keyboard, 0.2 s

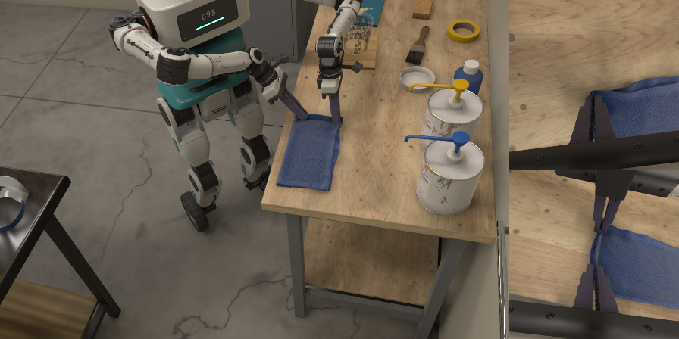R 42 1223 1227, 59 77 -23, -17 -15 -97, 5. L 149 1226 1204, 10 98 -18, -24 -15 -96, 4. Camera 2144, -8 77 63, 100 10 0

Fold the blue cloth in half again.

R> x5 L> x4
